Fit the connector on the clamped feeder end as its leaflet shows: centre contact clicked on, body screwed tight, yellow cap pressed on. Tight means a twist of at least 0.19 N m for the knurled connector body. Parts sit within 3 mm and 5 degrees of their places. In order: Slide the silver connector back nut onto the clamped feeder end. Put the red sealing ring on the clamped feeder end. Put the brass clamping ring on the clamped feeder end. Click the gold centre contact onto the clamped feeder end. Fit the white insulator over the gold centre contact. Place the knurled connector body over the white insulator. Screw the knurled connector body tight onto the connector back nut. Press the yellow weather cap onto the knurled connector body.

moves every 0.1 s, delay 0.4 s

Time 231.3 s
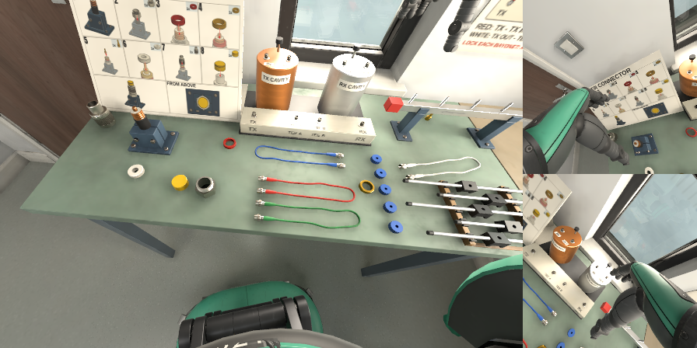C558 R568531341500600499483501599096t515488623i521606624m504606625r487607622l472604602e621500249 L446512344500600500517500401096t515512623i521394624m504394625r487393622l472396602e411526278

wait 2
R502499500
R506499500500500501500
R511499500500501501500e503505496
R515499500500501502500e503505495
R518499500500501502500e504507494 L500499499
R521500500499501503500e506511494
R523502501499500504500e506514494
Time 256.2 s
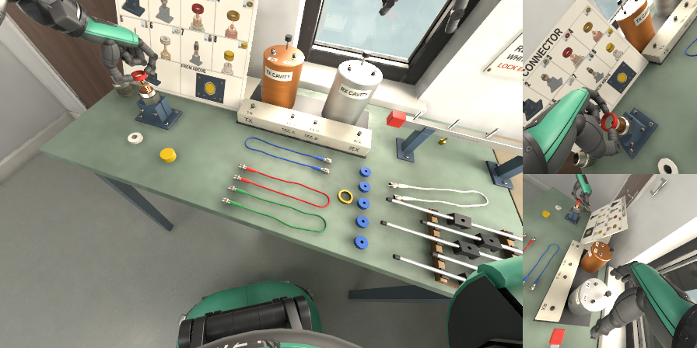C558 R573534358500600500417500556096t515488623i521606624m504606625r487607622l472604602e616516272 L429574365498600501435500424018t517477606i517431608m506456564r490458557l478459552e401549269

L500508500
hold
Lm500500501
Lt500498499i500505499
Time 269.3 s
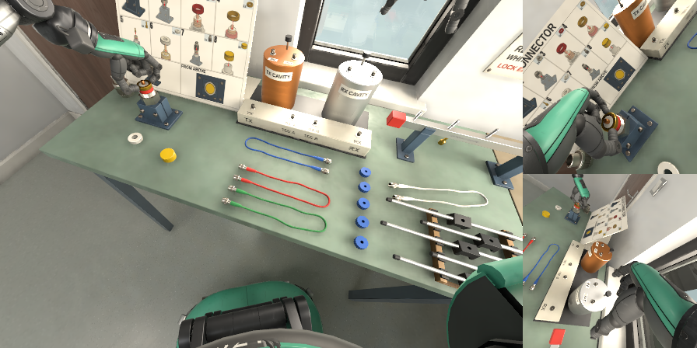C558 R573534358500600500417500556072t515488623i515605624m506544575r490540567l479539560e616516272 L429580365499600504435502424018t517477607i517432608m506456566r490458559l479459554e396543266

R544534492t500510495i501489484 L501495500500498500500t500503500
R544534492t500512487i501490487 L500483499500497500500t500503500i500498500
R544534492t500512484i501490493 L495472495500495500500t499506500i499493499m500500502r500500502l500500502
R544534492t500510487i501491498 L485469486500490500500t499504500m500500505r500502503l500502503
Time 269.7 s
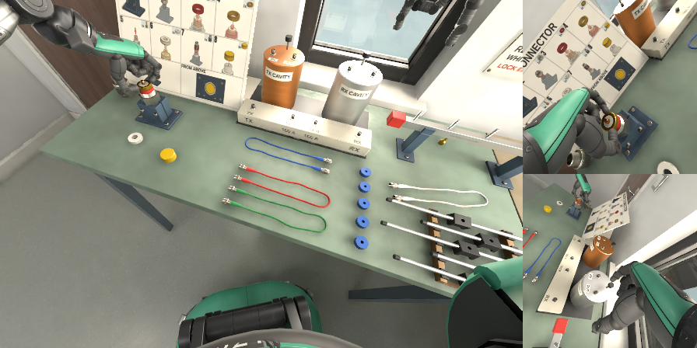C558 R582540357500600500417500556055t515497624i515589624m506544575r490540566l479539560e619519269 L429580365499600504436502423019t517477607i517431608m506456566r490458559l479459554e396543265

R544534492500500499500t501511494i501495500 L474474475499486500500m500500506r500502504
R543534491i500499500 L467481468499484499500m500500505r500502503l500502503
R544534491t501503499i501494499m500500499r500500499l500500499 L463486465499484499500r500500502l500500502
R544534492t500496500i500499500m500500499r500501500 L463488464499484499500m500500502r500500502
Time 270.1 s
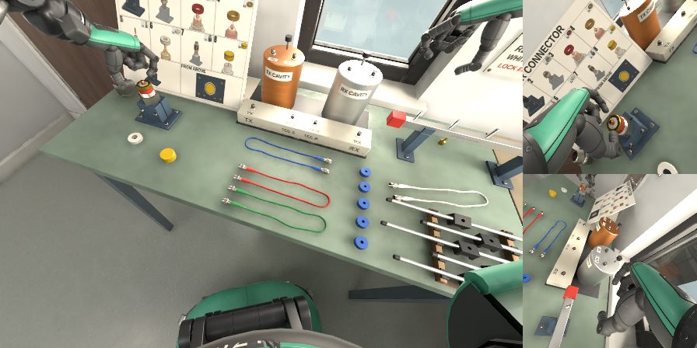C558 R600554353499600500417499556032t516512613i516575608m506544575r490540566l479539560e623524261 L429574364499600504440503420025t517481607i517427608m506456567r490458560l479459554e395541264

R544534492t500501500m500499500 L463488464499485499500l500500502e478489458
R543535492t500502499i500499499m500500501r500500501 L463488464499485500500r500500502
R537536493500500499500t501510497i502491497m500500498r500500498l501500499 L462488464499484500500
R525538495t500503500i500501500m500501500r500499500l501500500 L462488464499484499500
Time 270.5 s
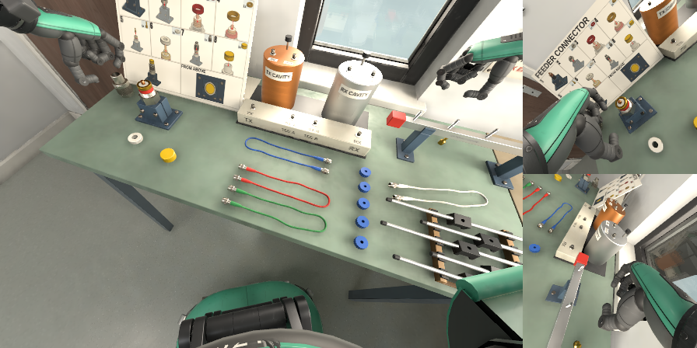C558 R618569350499600500417500556019t517523607i517569608m506544574r490540566l479539560e624527258 L416566353499600503459502409030t516484607i516423607m506457573r490460564l479461558e384539252

R513533498i499503501l500500501 L462489464498485499500
R505519499t500498501m500500501r500500501l500500501 L463488464498485499500
L463488464499485500500
L463488463499484500500
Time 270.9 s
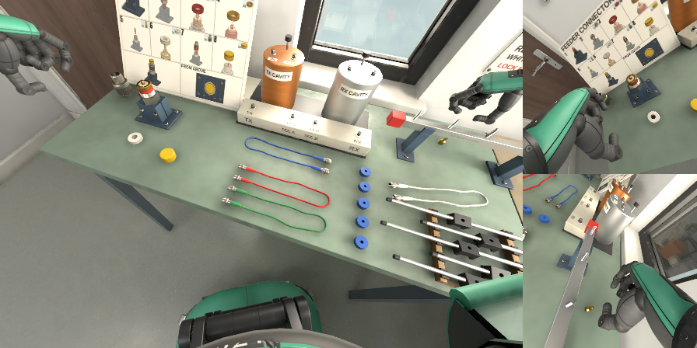C558 R635583347499600500417499556015t517524606i518565606m506543574r490540566l479539559e623529261 L401561338499600503480503402030t516484607i516423607m506457574r490460566l478461560e376534234

L463488464499484499500
L463488464499485499500
L468490470499487500500
L482494483
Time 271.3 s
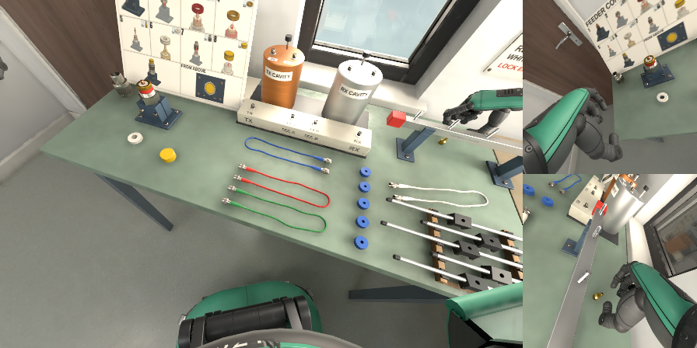C558 R638592346499600500417500556016t517525606i517568607m506544574r490540566l479539560e622531264 L385556323499600501502501400030t516484607i516423607m506457574r490460566l478461560e373530217

L495498495499498500500
hold
hold
hold
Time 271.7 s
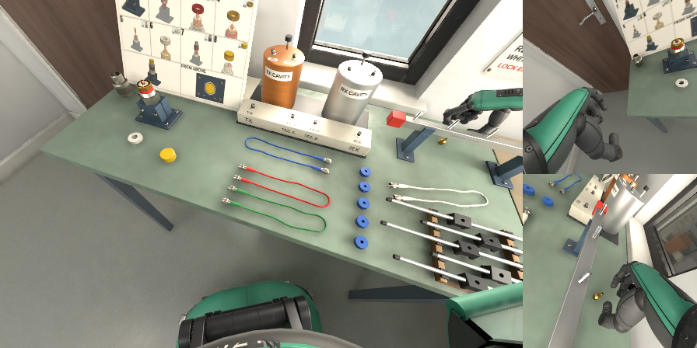C558 R638592346500600500417500556016t517525606i517568607m506544574r490540566l479539560e622531264 L371551309500600501523501403030t516484607i516423607m506457574r490460566l478461560e374525203

hold
R500499500
R500499500
hold
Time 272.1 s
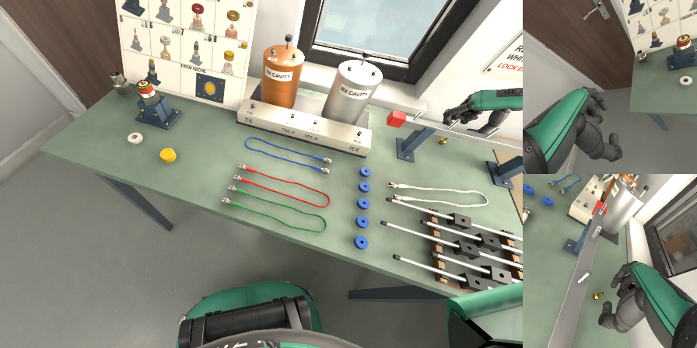C558 R638592346500600500417500556016t517525606i517568607m506544574r490540566l479539560e622531264 L369551307500600500525500403030t516484607i516423607m506457574r490460566l478461560e374524202

hold
R496509498
R494518497
R495523497
R498522499
R499519500
R500515500
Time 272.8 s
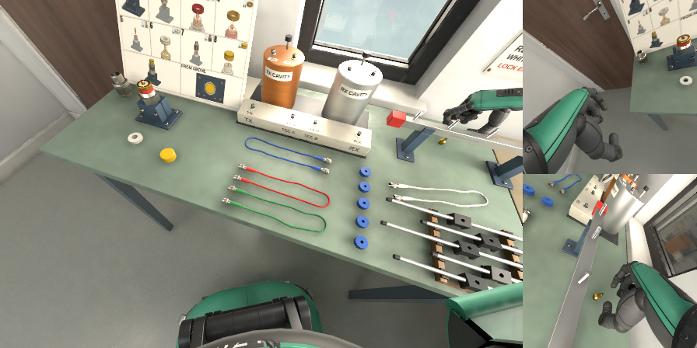C558 R638593346500600500417500556016t517525606i517568607m506544574r490540566l479539560e622532263 L369551307500600500525500403030t516484607i516423607m506457574r490460566l478461560e374524202

R501509499
hold
hold
hold
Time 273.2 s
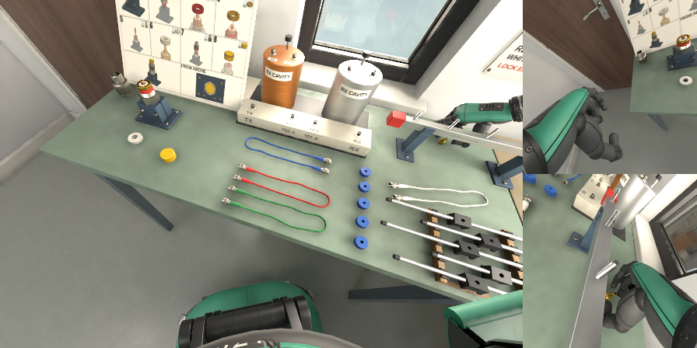C558 R636602346500600500417500556016t517525606i517568607m506544574r490540566l479539560e622534264 L369551307500600500525500403030t516484607i516423607m506457574r490460566l478461560e374524202

Rt500505500i500495500
hold
hold
R500499500500499500500i500495500
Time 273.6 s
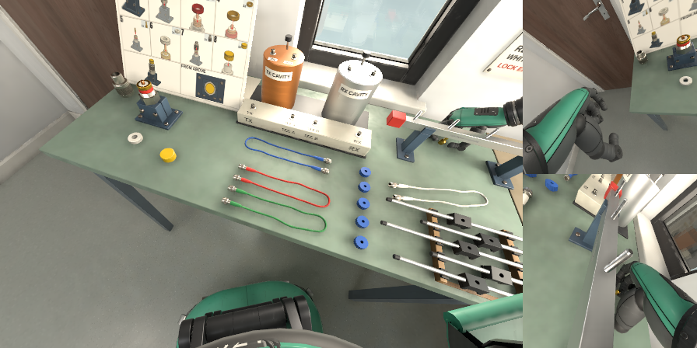C558 R636605345500600500417500556016t517525606i517568607m506544574r490540566l479539560e621534265 L369551307500600500525500403030t516484607i516423607m506457574r490460566l478461560e374524202

Rt500501500
Rt501502500i501495500
Rt501503500i501495500
Rt500504500i500495500
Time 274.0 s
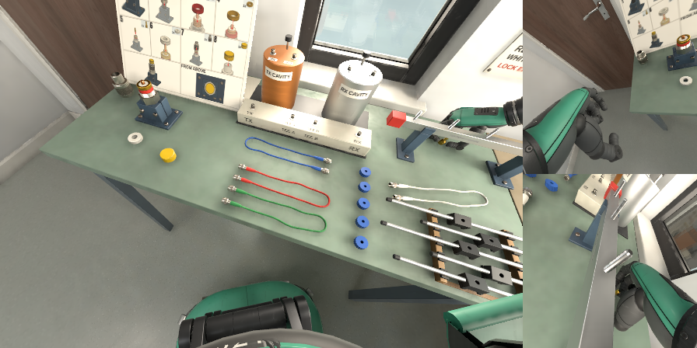C558 R636605345500600500417500556009t517530606i518564608m506544574r490540566l479539560e621534264 L369551307500600500525500403030t516484607i516423607m506457574r490460566l478461560e374524202

Rt500501500i500499500
R500500500500499500500t500501498i500498498
Rt500504498i501496497m500500497r500500497l500500498
R500499500t500505497i501494496l501500497
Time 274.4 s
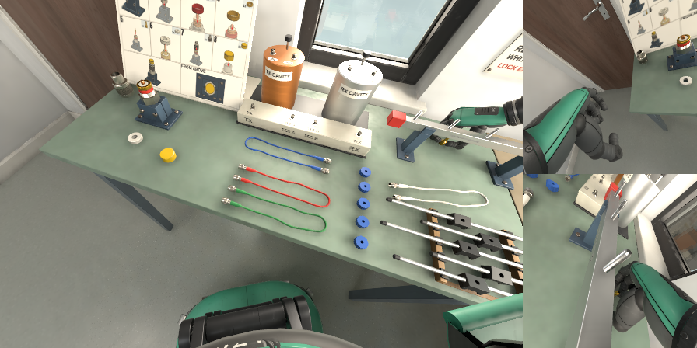C558 R636605345500600500417500556004t518532606i519559608m506544574r490540566l479539560e621534265 L369551307500600500525500403030t516484607i516423607m506457574r490460566l478461560e374524202

R500493500i501495497m500500497r500500497
R500485500t500506498i501493497m500500497r500500497l501501497
R500474499500501500500t500503499i501495498m500500497r500500497
R500467499500502500500t500501500i501496499m500500497r500500497l500500498
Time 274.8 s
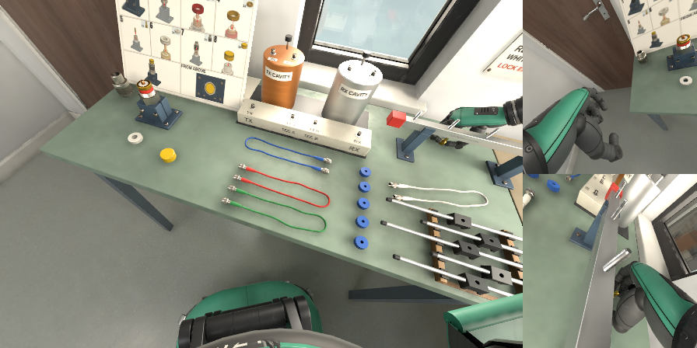C558 R636605346500600500416500555003t518533606i518558608m506544572r490540564l479539558e621535265 L369551307500600500525500403030t516484607i516423607m506457574r490460566l478461560e374524202

R500476499m500500497r500501498l500501498
R500490500t500502499
Rr499502499
hold
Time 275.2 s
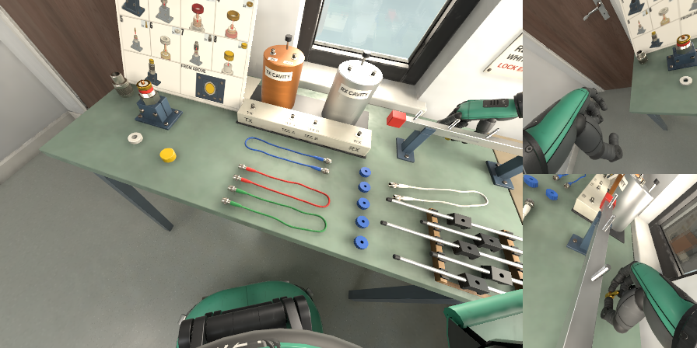C558 R636597345500600500417500556002t518533606i518558608m506544569r490540561l479540555e622533263 L369551307500600500525500403030t516484607i516423607m506457574r490460566l478461560e374524202

hold
Ri500496498
R500488500i500496497
R499467500
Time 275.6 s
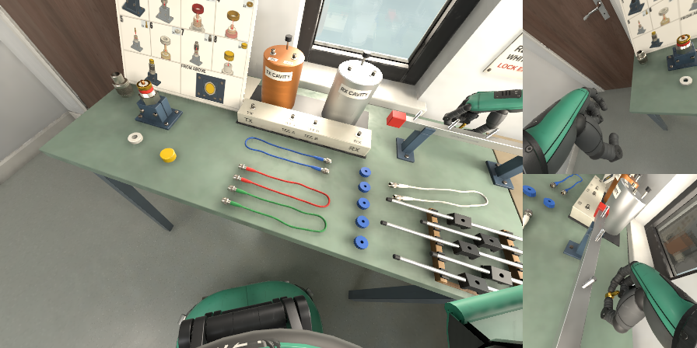C558 R637593345500600500417500556003t518533607i519558609m506544566r490541559l479541553e623531261 L369551307500600500525500403030t516484607i516423607m506457574r490460566l478461560e374524202

R497450499
R493445496m500501499r500500499
R485452492500497500500t500503498i501495497l500500499
R474465489500491500500t500504498i501494497m500501498r500501498
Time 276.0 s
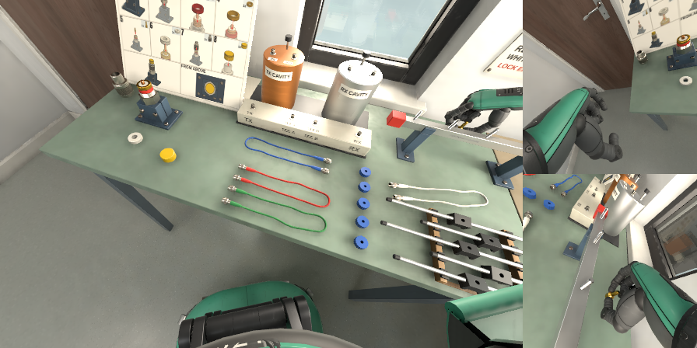C558 R636590346500600500417500556003t518533607i518558608m506544566r490542559l479541553e623531261 L369551307500600500525500403030t516484607i516423607m506457574r490460566l478461560e374524202

R465479485499486501500t500505498l500501498
R457492482499483501500t500505497i501493496m500500498r500501498
R451501480500481501500
R448505480500481501500
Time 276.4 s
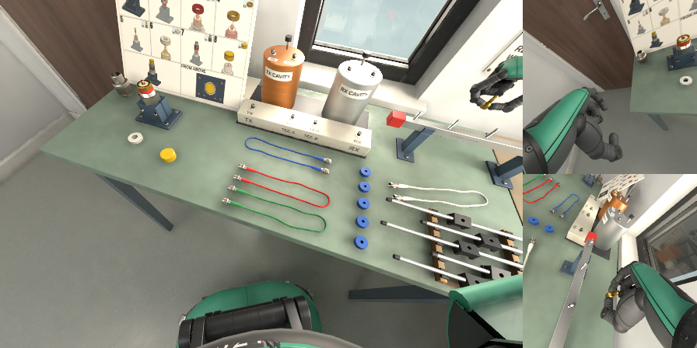C558 R632569343500600501416500554003t518533606i518558608m506545565r490542558l479541553e625528257 L369551307500600500525500403030t516484607i516423607m506457574r490460566l478461560e374524202

R447506484499483501500
R445507490499486501500
R444509496499491501500
R444509501
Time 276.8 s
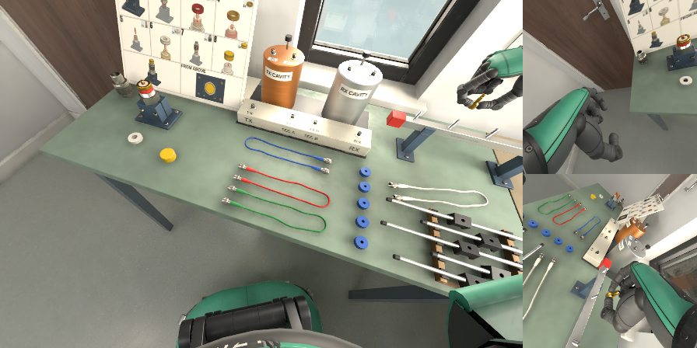C558 R614566336500600501405500532003t518533606i518558608m506545563r490543556l478542551e626528251 L369551307500600500525500403030t516484607i516423607m506457574r490460566l478461560e374524202

R445509506500499501500
R445508509
R445508511e493499523
R446508512e491497526
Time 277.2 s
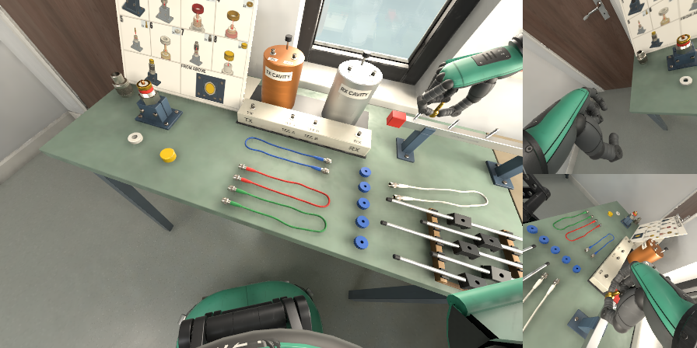C558 R592569332501600500401501515003t518533606i518558608m506545563r490543556l478542551e627528250 L369551307500600500525500403030t516484607i516423607m506457574r490460566l478461560e374524202

R446507512e489496527
R446509511
R446508512
R446508511
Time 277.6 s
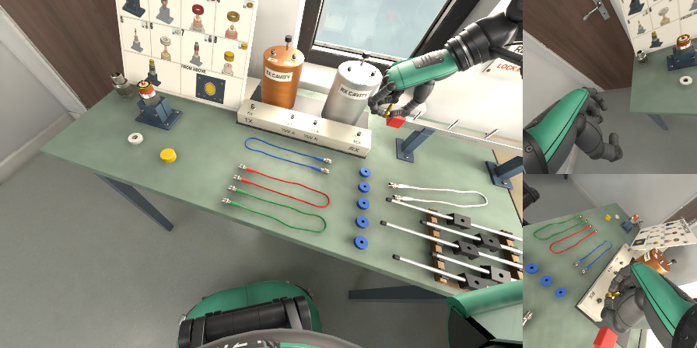C558 R569573337500600499401500515003t518533606i518558608m506545563r490543556l478542551e624529258 L369551308500600500525500403030t516484607i516423607m506457574r490460566l478461560e374525202

R446508511
R446508511e475498532
R446508512e472497532
R446508513e468498532
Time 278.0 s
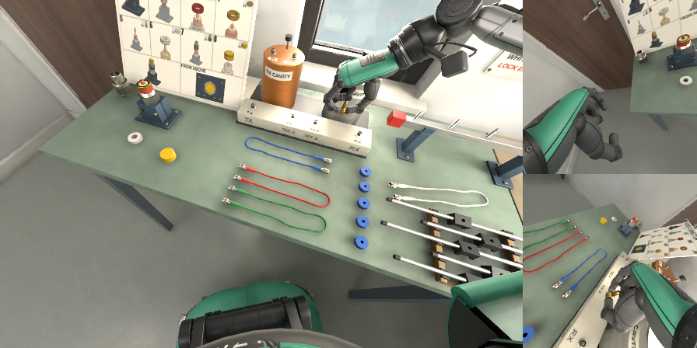C558 R547576341500600499401500515003t518533606i518558608m506545563r490543556l478542551e619527270 L370551307500600500525500403030t516484607i516423607m506457574r490460566l478461560e374524202

R457507510
R478503505
L500499499
Rt500503498i501495497
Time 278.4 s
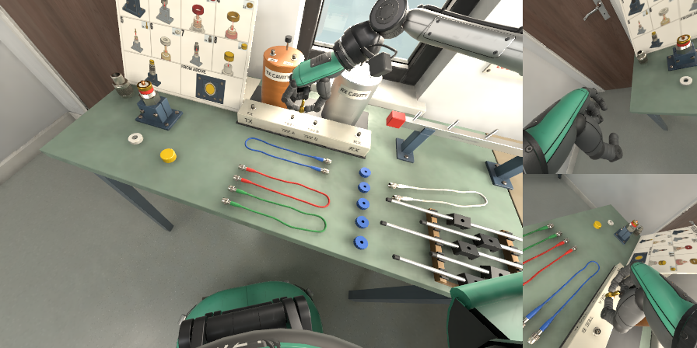C558 R525580346500600499401500515003t518533606i518558608m506545563r490543556l478542551e608527284 L369551307500600500525500403030t516484607i516423607m506457574r490460566l478461560e374524202

Rt500501499i501496498m500500501r500500501l500500501
R500500500m500500502r500499502l500499502
Rm500499503
R500500500
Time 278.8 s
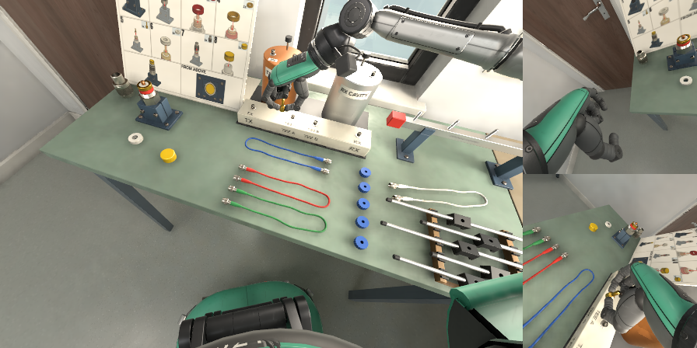C558 R516581348500600500401500515003t518533606i518558608m506545563r490543556l478542551e601527290 L369551307500600500525500403030t516484607i516423607m506457574r490460566l478461560e374525202

Rt500502499i501495497m500500501
R500500500t500503499i501494497m500501499
Rr500501499l501501499
R500500500t500502499i501495498
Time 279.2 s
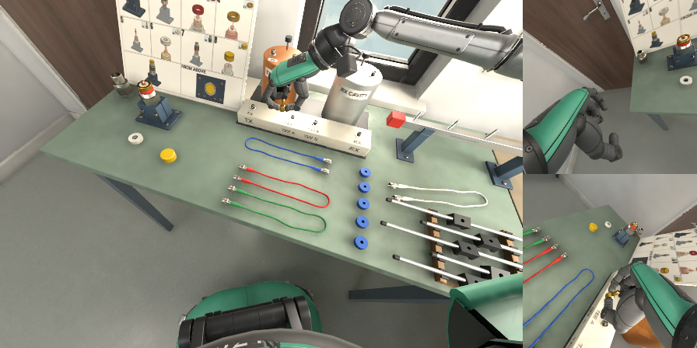C558 R517581348500600500401500515003t518533606i519558608m506544565r490542558l478541553e602527290 L369551307500600500525500403030t516484607i516423607m506457574r490460566l478461560e374524202

Rt499501499i500496498l501500500
Rm500499501r500499501l500499501 B504506500
Rm500499502 B510518500
Rt500502499 B518531500
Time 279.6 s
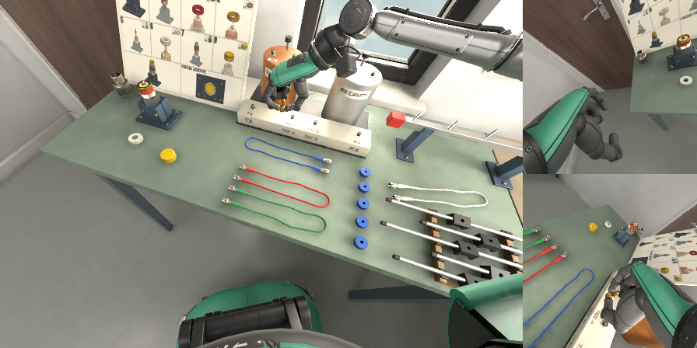C558 R516581348500600500401500515003t518533607i519558608m506545565r490542558l478541552e602527290 L369551307500600500525500403030t516484607i516423607m506457574r490460566l478461560e374524202

Rt500503499i501495497 B524541501
Rm500501499r500501499 B529549501
R499500501t500503498m500501498l500501499 B531554501
B531554501
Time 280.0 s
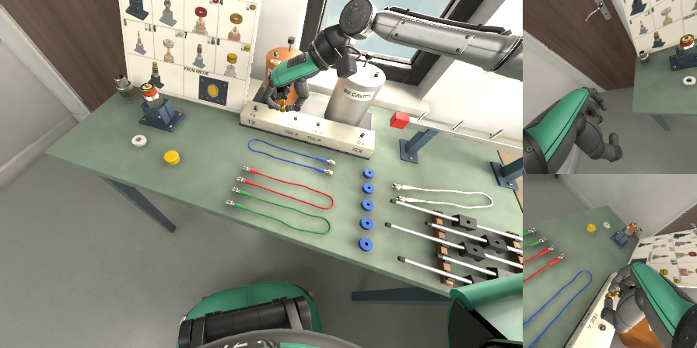C557 R516581348499600500401499515003t517533606i518558608m506544566r490542558l478541553e602528290 L369550308499600500525500403030t516484607i516423607m506457574r490460566l478461560e374525202

Rr499501499 B530551501
Rt500502499 B526545500
Ri501496498m500500501r500499500 B521536500
Rr500499501l501499501 B514524500
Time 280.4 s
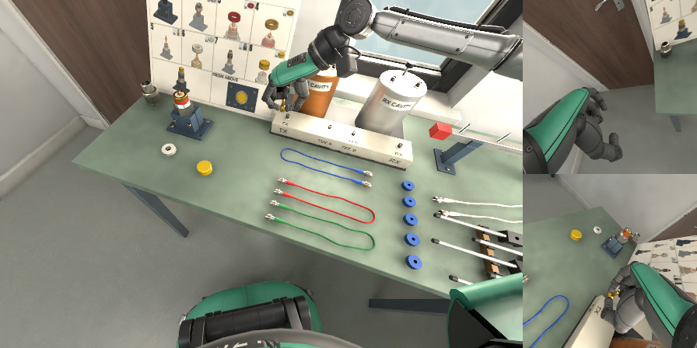C558 R517581348500600500401500515003t518533607i518558608m506545565r490542558l478541552e605527289 L369551307500600500525500403030t516484607i516423607m506457574r490460566l478461560e377524201

Rm500499502r500499502
Rl501499501
hold
hold
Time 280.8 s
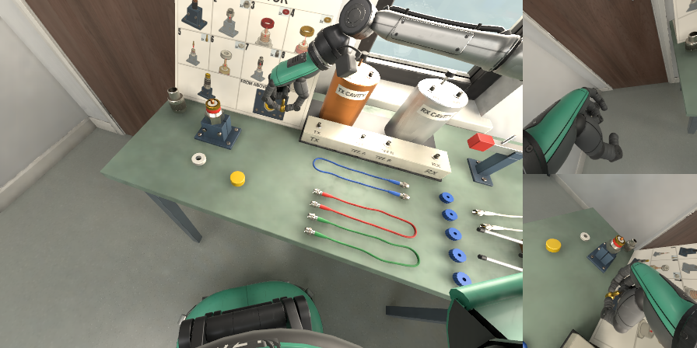C558 R517582348500600500401500515003t518533607i518558608m506545565r490542557l478542552e604527289 L370552307500600500525500403030t516484607i516423607m506457574r490460566l478461560e377524201

hold
hold
hold
hold
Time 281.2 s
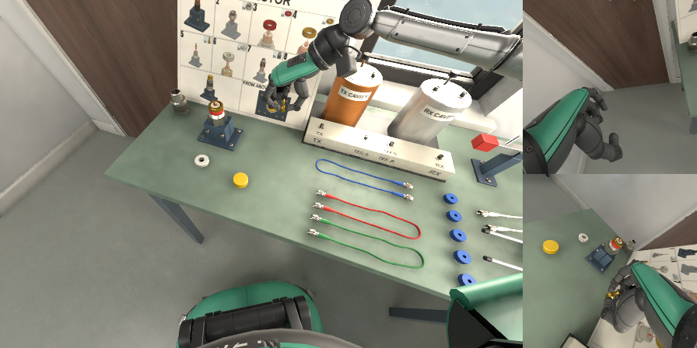C557 R516581348500600500401500515003t518533607i519558608m506544566r490542559l479540553e601527290 L369551307500600500525500403030t516484607i516423607m506457574r490460566l478461560e373525202

hold
hold
Ri501495497r500500499
R490496500500499500500t500504498i501494496m500501499r500501499l500501499
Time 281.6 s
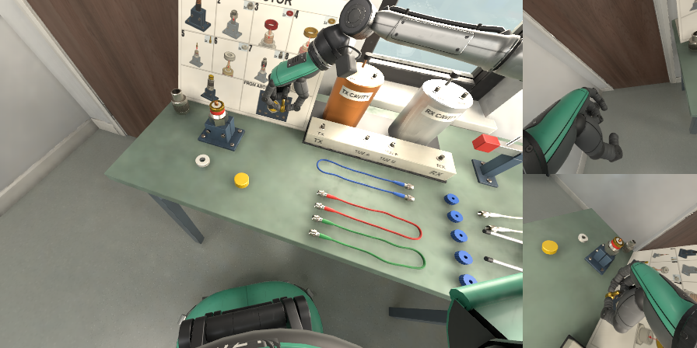C558 R517581348500600500401500515003t518533607i519558608m506544566r490542559l479540553e602527290 L369551307500600500525500403030t516484607i516423607m506457574r490460566l478461560e374524202

R474489500500498500500t500505498i501493496m500501498r500501498
R460483500500496500500m500501498r500501498l500501498
R454481501500496500500t500503498i501495497m500500498r500501498
R454481501500496500500e465490519
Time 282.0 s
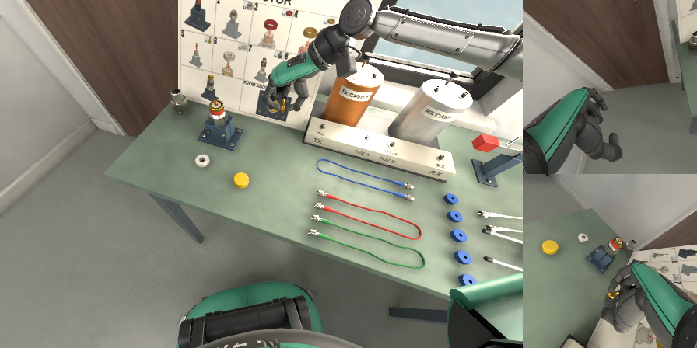C558 R516581348500600500401500515002t518533607i519558608m506544566r490542559l479540553e602527290 L369551307500600500525500403030t516484607i516423607m506457574r490460566l478461560e374524202

R455482501501496500500m500500499e464489517
R456481500501496500500t500504498i501493496e463490515
R456482500501496501500t500506497e463493513
R461491500500496501500t500504498e466497510
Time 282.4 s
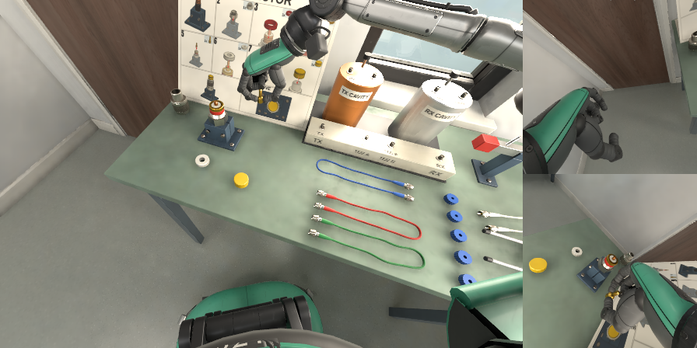C558 R500575349500600499401500510003t518533607i518558608m506545564r490543556l478542551e592526296 L369551307500600500525500403030t516484607i516423607m506457574r490460566l478461560e374524202

R472507500500496500500i501494496
R484514500500497500500t500505498i501493496
R494510500t501506497i502492495
Rt500503498i501494497m500500499
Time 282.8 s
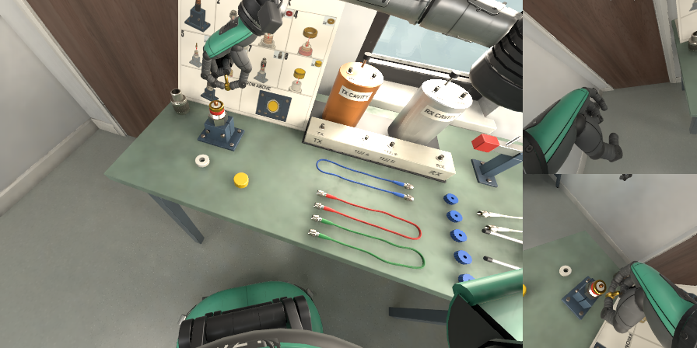C558 R482568349500600500400500504003t518533607i518558608m506545563r490543556l478542551e577522303 L369551307500600500525500403030t516484607i516423607m506457574r490460566l478461560e374524202

hold
hold
hold
R501505496500500502500
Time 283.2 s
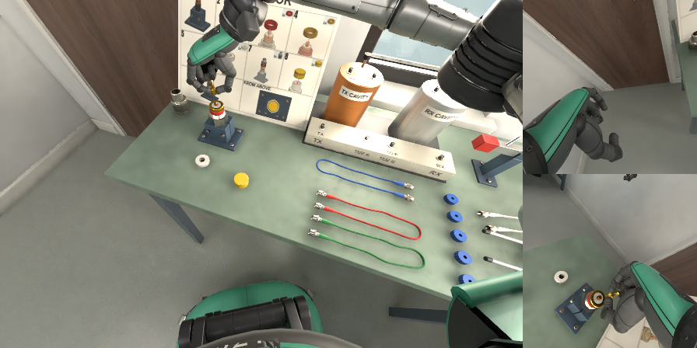C558 R476572349500600499400500501003t518533607i519558608m506545563r490543556l478542551e569524305 L369551307500600500525500403030t516484607i516423607m506457574r490460566l478461560e374524202

R502510493499500503500
R502513494
R501512497
R500511499500500501500
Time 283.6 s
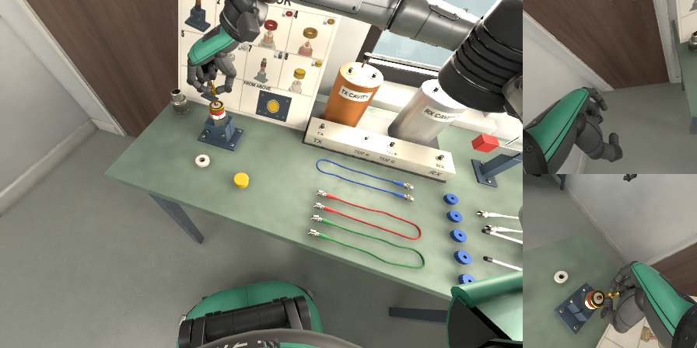C558 R476572349500600499400500501003t518533607i518558608m506545562r490543556l478542551e569524305 L369551307500600500525500403030t516484607i516423607m506457574r490460566l478461560e374525202

R500509500
R500505500
Rt499504498i501493496m500500501
R500501500t500505498
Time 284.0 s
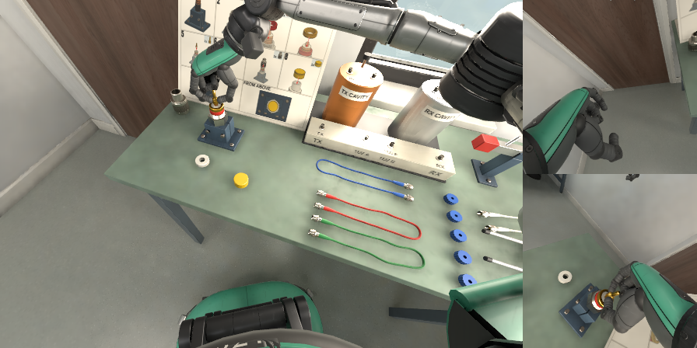C558 R476577347497600498400497501003t518533607i518558608m506545562r490543556l478542551e572527304 L369551307500600500525500403030t516484607i516423607m506457574r490460566l478461560e374525202

R500497500t500507497i502491495
hold
hold
Rt500508496
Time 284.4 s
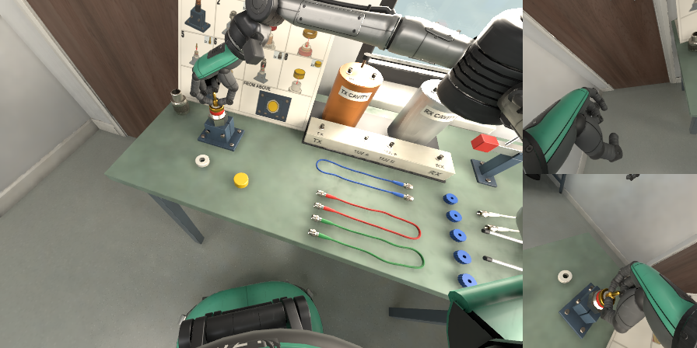C557 R476578347496600499400496501003t518533606i518558608m506545562r490543556l478542551e572528305 L369551307500600500525500403030t516484607i516423607m506457574r490460566l478461560e374525202

Rt500509496i502490494
Rt500507496i501492495
R500498499500501500500t500502499i500497499
Rt500499500i499501500
R500498500500502500500t500498500i500502500
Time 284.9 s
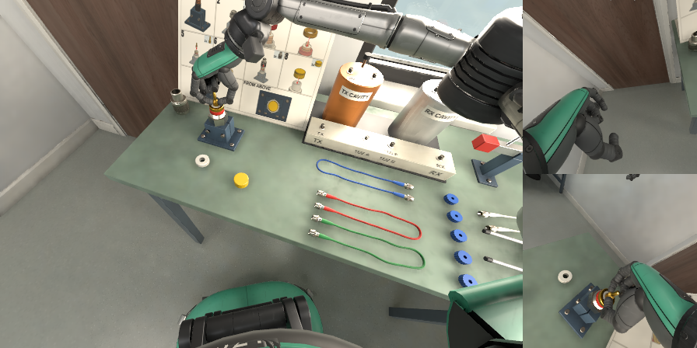C558 R476578347496600498400496501003t518533607i519557608m506545563r490543556l478542551e572528304 L369551307500600500525500403030t516484607i516423607m506457574r490460566l478461560e374524202

R500496500500503500500t500497500i500502499
R500485500i500503500e502489499
R499474498t500495501i499507500m500500502r500499501l500499501e499485500
R495480489500500499500t499491500i498512500m500499505r500500503l500499504e500487499
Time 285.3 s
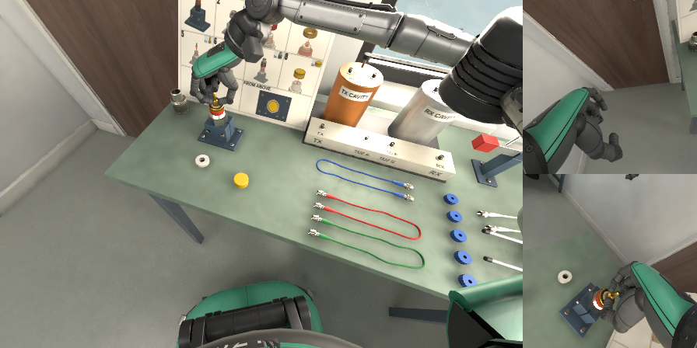C558 R476577347496600499400496502004t518532607i519558609m506545563r490543556l478542551e572528304 L369551307500600500525500403030t516484607i516423607m506457574r490460566l478461560e374525202

R490497478t497487500i498515499m500500506r500498506l500499503e501493499
R487518470500501499500t497490501m500500506r500499503l501499506
R485533467500502499500t499495500m500500505r500497504l501499504
R484541466500502498500m500499504r500499505l501499504
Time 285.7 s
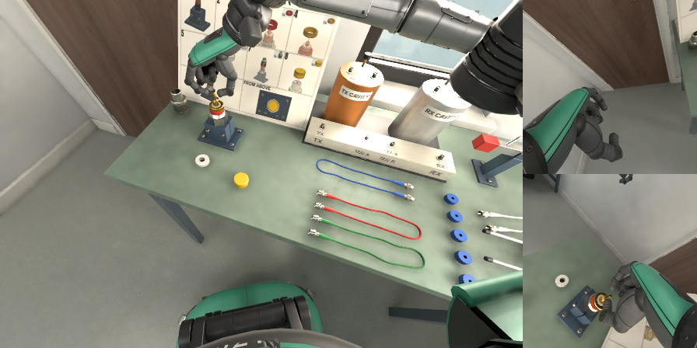C558 R476570346496600499400496505012t518528607i518564608m506545564r490543557l478541552e573524304 L369551307500600500525500403030t516484607i516423607m506457574r490460566l478461560e374524202

R485542468t501500499m500499503e492506502
R489542477501501499500r500500502
R495539487r500500501
R499525495
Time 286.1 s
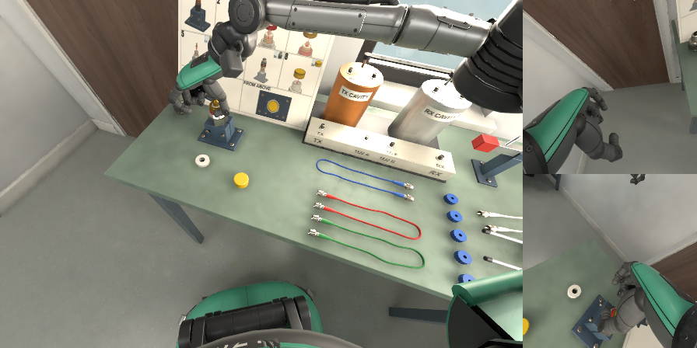C558 R470579334498600499400499506029t515516608i516577607m506544572r490540563l479539558e573523304 L369551307500600500525500403030t516484607i516423607m506457574r490460566l478461560e374524202

R500509499
hold
hold
hold
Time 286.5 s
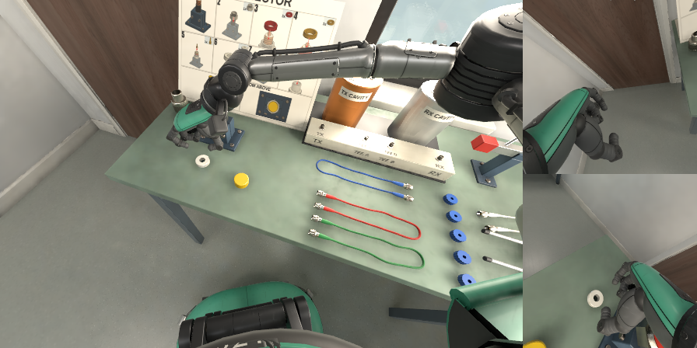C557 R467596326500600500400500508029t516517607i516577607m506543574r490540566l479539559e570527305 L369552308500600500525500403030t516484607i516423607m506457574r490460566l478461560e374525202

hold
R501506496
R503513492
R503517493
R501515497
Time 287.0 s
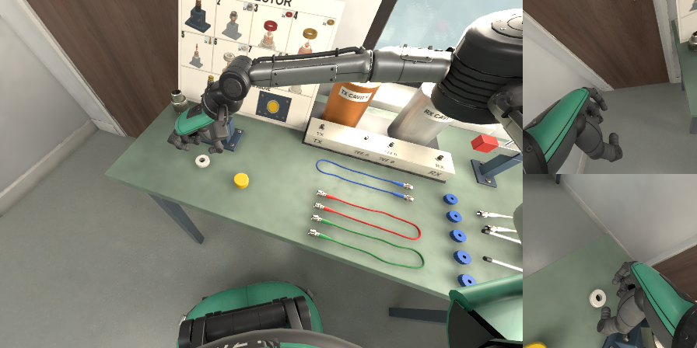C557 R467597326500600500400500508029t516517607i516577607m506543574r490540566l479539559e570528305 L369551308500600500525500403030t516484607i516423607m506457574r490460566l478461560e374525202

R500514499e497503501
R500511500
R500505500
hold
